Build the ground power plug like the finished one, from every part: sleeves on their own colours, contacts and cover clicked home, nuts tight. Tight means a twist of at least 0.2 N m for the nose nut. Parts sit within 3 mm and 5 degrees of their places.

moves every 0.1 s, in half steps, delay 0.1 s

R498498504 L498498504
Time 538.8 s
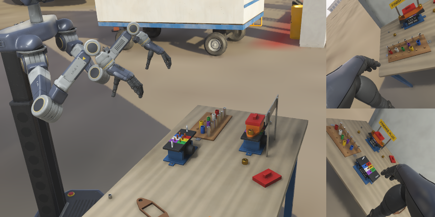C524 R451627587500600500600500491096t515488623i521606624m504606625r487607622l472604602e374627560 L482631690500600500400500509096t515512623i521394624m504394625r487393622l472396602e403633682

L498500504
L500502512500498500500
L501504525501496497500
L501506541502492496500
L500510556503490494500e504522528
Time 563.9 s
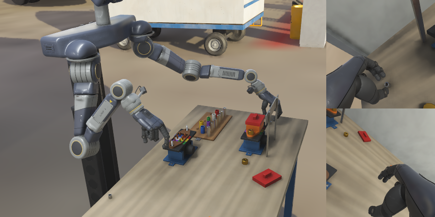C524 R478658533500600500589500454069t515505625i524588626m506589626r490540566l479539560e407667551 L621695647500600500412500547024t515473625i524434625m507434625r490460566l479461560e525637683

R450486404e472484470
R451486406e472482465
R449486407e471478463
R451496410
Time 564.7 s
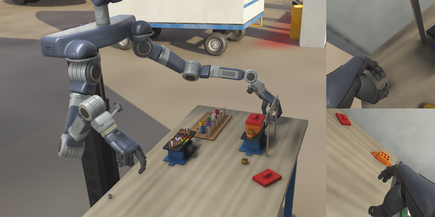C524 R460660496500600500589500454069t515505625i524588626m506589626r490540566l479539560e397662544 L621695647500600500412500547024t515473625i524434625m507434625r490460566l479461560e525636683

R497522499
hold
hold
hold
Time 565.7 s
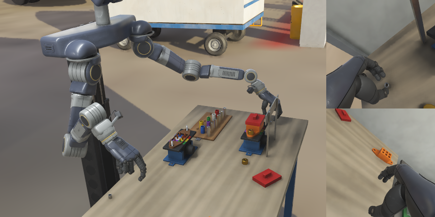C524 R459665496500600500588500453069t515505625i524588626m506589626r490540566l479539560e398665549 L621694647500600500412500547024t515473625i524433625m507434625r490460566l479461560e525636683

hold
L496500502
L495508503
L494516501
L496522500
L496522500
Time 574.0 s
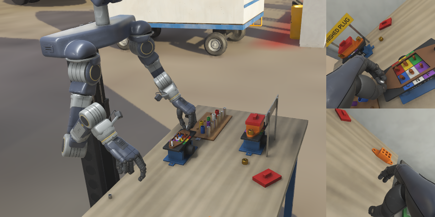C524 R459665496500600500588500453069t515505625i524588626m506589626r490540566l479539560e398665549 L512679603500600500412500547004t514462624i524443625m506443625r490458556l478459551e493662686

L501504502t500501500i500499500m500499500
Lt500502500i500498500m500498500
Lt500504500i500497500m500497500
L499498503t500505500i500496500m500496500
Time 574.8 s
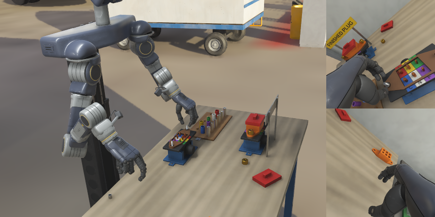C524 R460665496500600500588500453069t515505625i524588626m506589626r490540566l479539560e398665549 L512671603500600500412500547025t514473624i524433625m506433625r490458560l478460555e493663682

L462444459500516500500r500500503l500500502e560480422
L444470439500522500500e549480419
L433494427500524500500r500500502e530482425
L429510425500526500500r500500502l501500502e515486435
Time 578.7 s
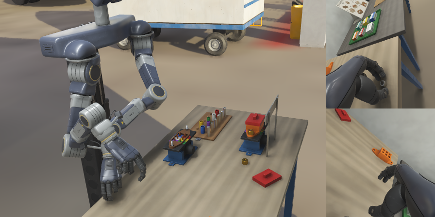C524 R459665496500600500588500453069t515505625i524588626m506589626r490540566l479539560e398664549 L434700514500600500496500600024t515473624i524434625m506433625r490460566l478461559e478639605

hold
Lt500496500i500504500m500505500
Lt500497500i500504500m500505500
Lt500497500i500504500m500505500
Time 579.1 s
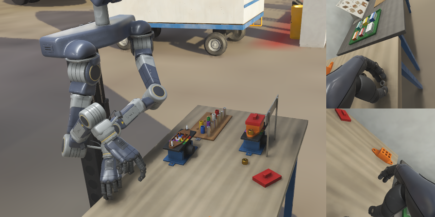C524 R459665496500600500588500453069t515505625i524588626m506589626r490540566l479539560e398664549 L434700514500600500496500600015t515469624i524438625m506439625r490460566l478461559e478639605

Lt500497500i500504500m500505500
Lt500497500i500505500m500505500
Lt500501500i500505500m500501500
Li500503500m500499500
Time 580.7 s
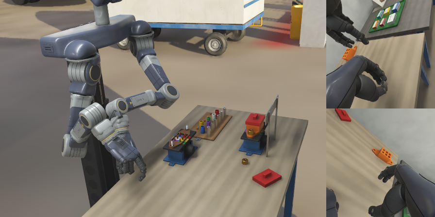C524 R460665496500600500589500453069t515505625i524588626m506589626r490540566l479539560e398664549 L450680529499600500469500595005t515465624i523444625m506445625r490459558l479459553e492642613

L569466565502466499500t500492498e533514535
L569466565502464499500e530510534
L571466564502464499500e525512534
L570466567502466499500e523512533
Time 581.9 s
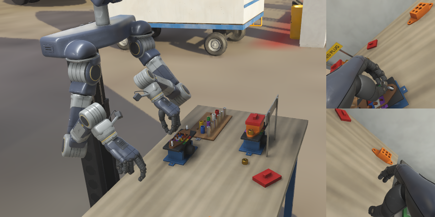C524 R459665496500600500588500453069t515505625i524588626m506589626r490540566l479539560e398665549 L494664568499600500412499548005t515465624i523444625m506445625r490458556l478458551e506652637

L503534505499498498500
L499520503
L499508503
hold
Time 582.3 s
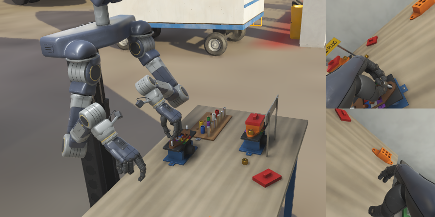C524 R459665496500600500588500453069t515505625i524588626m506589626r490540566l479539560e398665549 L495671569500600500411500547005t515465624i523444625m506445625r490457556l478458551e504655642

hold
L498502505
L498504505
L498504505
hold
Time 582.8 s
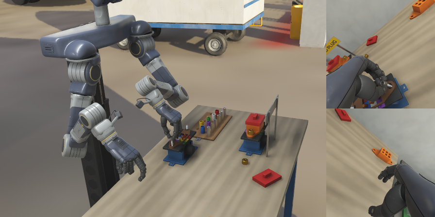C524 R459665496500600500588500453069t515505625i524588626m506589626r490540566l479539560e398665549 L495671569500600500412500547005t515465624i523444625m506445625r490457556l478458551e504656643

L499500503t499492497i500503499
L499502503
L499506503
L499508503
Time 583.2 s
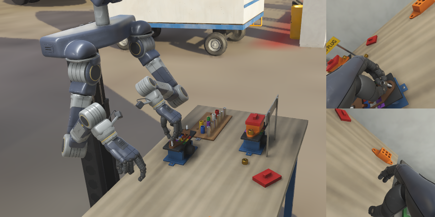C524 R459665496500600500588500453069t515505625i524588626m506589626r490540566l479539560e398665549 L495672569500600500412500547005t514465624i524444625m506445625r490457556l478458551e504656644

Lt500494498i499502499
Lt500495499m500503499r500500501
Ll500500501
Li500502500
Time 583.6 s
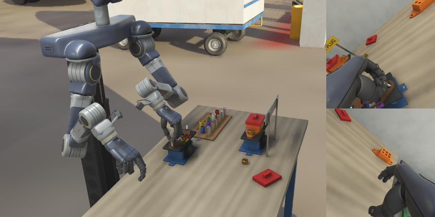C524 R459665496500600500588500453069t515505625i524588626m506589626r490540566l479539560e398665549 L495673569500600500412500547005t514465624i523444625m506445625r490458556l478458551e503657644

L499500503
L499512503
L499524503
L499522503
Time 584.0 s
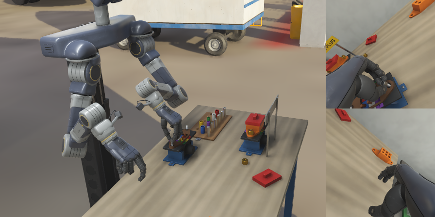C524 R459665496500600500588500453069t515505625i524588626m506589626r490540566l479539560e398665549 L495674569500600500412500547005t514465624i524444625m506445625r490458557l478458552e503657645

L499514503
L499510503e504498503
L499506503
L499502503
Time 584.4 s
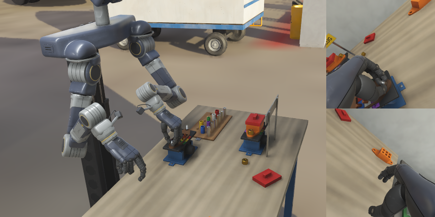C524 R459665496500600500588500453069t515505625i524588626m506589626r490540566l479539560e398665549 L495678569500600500412500547005t514465624i524444625m506445625r490458557l478458552e502658647

hold
hold
Lt500496499i500501499
L499500503t500499500i500501500m500501500
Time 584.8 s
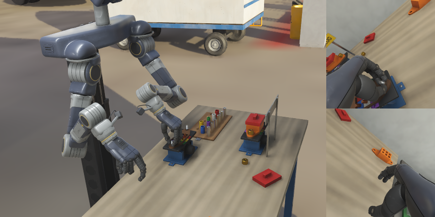C524 R459665496500600500588500453069t515505625i524588626m506589626r490540566l479539560e398665549 L495679569500600500411500547005t514465624i524444625m506445625r490458557l478458552e502658647

L499502503t500501500i500499500m500499500
Lt500502500i500498500m500497500
Lt500503500i500496500m500496500
Lt500504499i500495500m500495500
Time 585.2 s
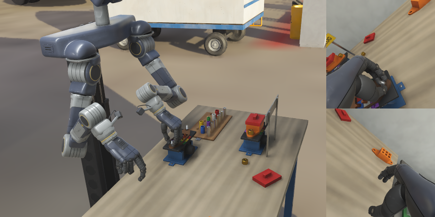C524 R459665496500600500588500453069t515505625i524588626m506589626r490540566l479539560e398665549 L495679569500600500412500547008t514467624i524444625m506444625r490458557l478458552e502658647

Lt501504500i500490500m500490500r500501502l500500502
Li500490500m500490500r500502506l501502505
Li500494501m501491501l500501504
Li500499501
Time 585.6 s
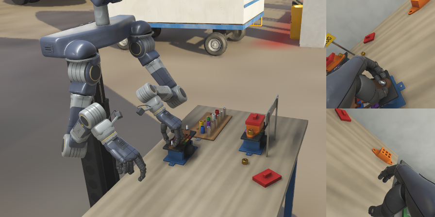C524 R459665496500600500588500453069t515505625i524588626m506589626r490540566l479539560e398665549 L495679569500600500412500547021t514471624i524435625m506435624r490459559l478459554e502658647

Li500502500r500500502l500500502
Lr500500502
L499502503m500498501r500500502
L499500503m500499501r500500502l501500501
L499498503r500500502
L499486503m500500501
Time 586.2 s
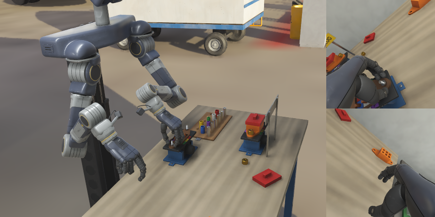C524 R459665496500600500588500453069t515505625i524588626m506589626r490540566l479539560e398665549 L495679569500600500412500547023t514472624i524435625m506432625r490460565l478460558e502658647

L499474503l500501501
L498470501m500502500
L498470501m500503499
L499480503
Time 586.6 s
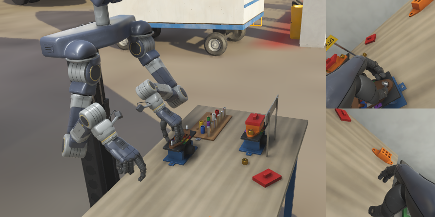C524 R459665496500600500588500453069t515505625i524588626m506589626r490540566l479539560e398665549 L495675569500600500412500547023t514472624i524435625m506432626r490460566l479461559e503657645

Lm500501500
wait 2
Lt501501501i500498501m500501500
Lt500510502i499488503m499508494
Lt500524502i496474502m499521476
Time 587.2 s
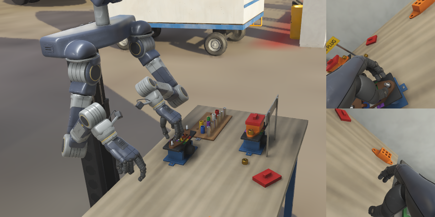C524 R459665496500600500588500453069t515505625i524588626m506589626r490540566l479539560e398665549 L495672569500600500412500547023t515472624i524434625m506435625r490460566l478461559e504656644

Lt500533499i493467498m500521459
Lt501529497i494474496m501511463
Li495486496m501500477
Lt500508498m500499490
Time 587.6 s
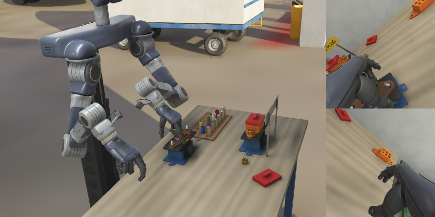C524 R459665496500600500588500453069t515505625i524588626m506589626r490540566l479539560e398665549 L495672569500600500412500547061t515505625i518399625m506458585r490460566l478461559e504656644

Lm500500495
Lm500500498
L509498513t500492501i500508501
L527496533t500488501i500512501
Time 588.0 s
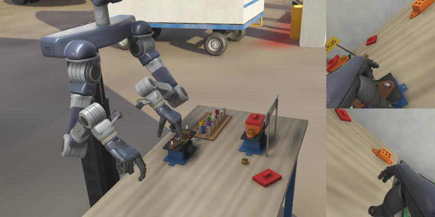C524 R459665496500600500588500453069t515505625i524588626m506589626r490540566l479539560e398665549 L495672569500600500412500547071t515512623i515395624m506457574r490460566l478461559e504656644

L544494556t500486501i500512501
L561494574t500488500i500507499e498516581
L567492582t500487500i500509499e491514589
L568492584t500487500i500510500e480514588
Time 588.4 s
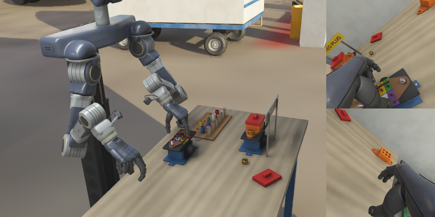C524 R459665496500600500588500453069t515505625i524588626m506589626r490540566l479539560e398665549 L503671577500600500412500547051t515499624i515409626m506456574r490460566l478461559e503659657

L570492583t500488500i500511500e470512582
L570492583t500490500i500512500e466508575
L570492583t500491500i500512500e465504569
L570494583t500493500i500506500e467502561
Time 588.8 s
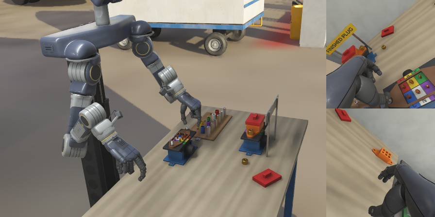C524 R459665496500600500588500453069t515505625i524588626m506589626r490540566l479539560e398665549 L520670598500600500412500547026t515482624i515424626m506456574r490460566l478461559e497662675

L567498582t500498500i500505500e466500555
L565506578t500501500e462498548
L553528564t500497499i500507499m500500499r500500499l501500499
L532554542t500498500i500501500m500501500r500501500l501500500
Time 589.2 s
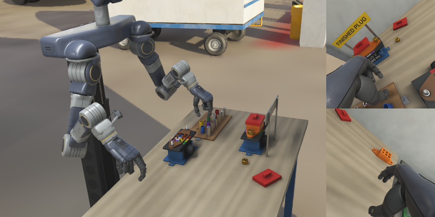C524 R459665496500600500588500453069t515505625i524588626m506589626r490540566l479539560e398665549 L535670615500600500412500547017t515477624i515432626m506456574r490460566l478461559e489662688

L515562519t500498500i500499500m500500501r500500501
L504552507m500500501r500500501l500500501
L499534503
L498514501
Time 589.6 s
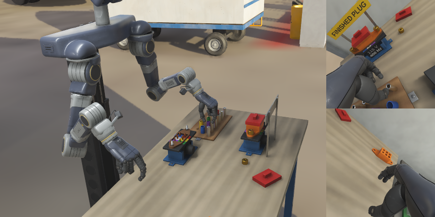C524 R459665496500600500588500453069t515505625i524588626m506589626r490540566l479539560e398665549 L540681620500600500412500547015t515474624i515433626m506457575r490460567l479461559e477665691

Lr500500499
hold
hold
L498510505
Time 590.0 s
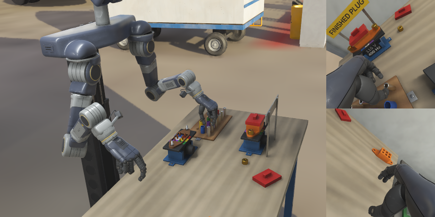C524 R460665496500600500588500453069t515505625i524588626m506589626r490540566l479539560e398664549 L540683620500600500412500547015t515474624i515433626m506457575r490460566l479461560e475665691

L497522506
L498528505
L499528503
L499518503
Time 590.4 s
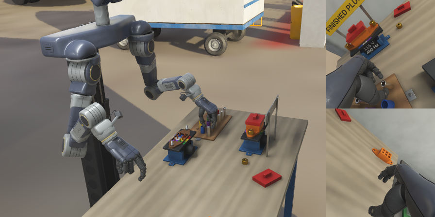C524 R459665496500600500588500453069t515505625i524588626m506589626r490540566l479539560e398665549 L540688621500600500412500547015t515474624i515433626m506457575r490460566l479461560e474664693

hold
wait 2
Lt500495500i500505500
hold
Lt500495500i500505500
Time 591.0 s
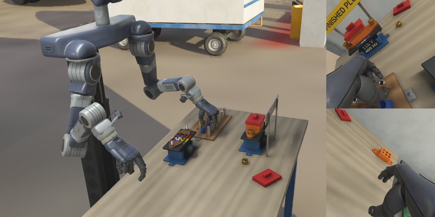C524 R459665496500600500588500453069t515505625i524588626m506589626r490540566l479539560e398665549 L540690621500600500412500547013t515473624i515434626m506457575r490460566l479461560e474664694

Lt500496500i500506500
Lt500496500i501506500
Lt500496500
Lt500497499i501504498m500500499
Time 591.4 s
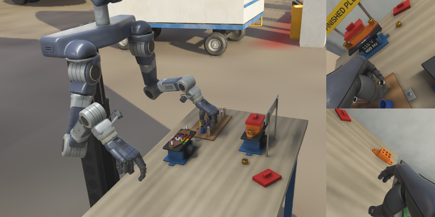C524 R459665496500600500588500453069t515505625i524588626m506589626r490540566l479539560e398664549 L540690621500600500412500547005t515468625i516440626m506457575r490460566l479461560e474664694

Lt501492498i501508497m500500497r500499498l500500498
Lt501489496i501512496r500500497l501500497
L498500501i501511496m500500497r500500497
L498486501t501488496i502512496m500500497r500500497l501499497
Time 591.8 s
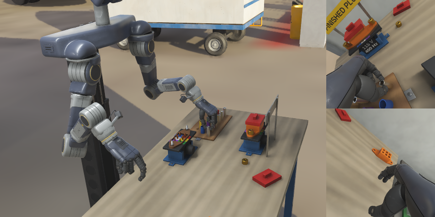C524 R459665496500600500588500453069t515505625i524588626m506589626r490540566l479539560e398665549 L540690621500600500412500547003t515467624i516441625m506456572r490460564l479461558e474664694

L498460501m500500497r500500497
L487442489m500500497r500500497l500500498
L468436470m500500497r500500497l500500498
L452440453
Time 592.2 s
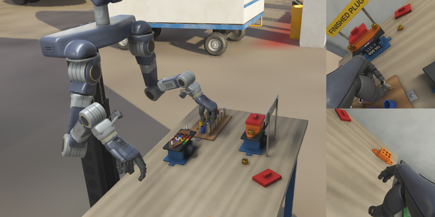C524 R460665496500600500588500453069t515505625i524588626m506589626r490540566l479539560e398665549 L539682620500600500412500547003t515467624i516441625m506456569r490460561l479460555e475665691

L443448442m500500497r500499497l500499498e559498461
L440454439e582488467
L439456438m500500497l500499498e589482454
L438456436m500499498r499499499e588476436
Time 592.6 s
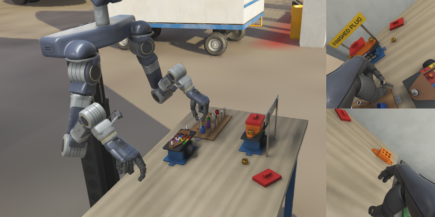C524 R459665496500600500588500453069t515505625i524588626m506589626r490540566l479539560e398665549 L529672609500600500411500546003t515467624i516441625m507456566r490459558l479460553e487665681

L437454434e583470418
L439464438e562472416
L452492453m500500499r500498499l500499500
L470516473
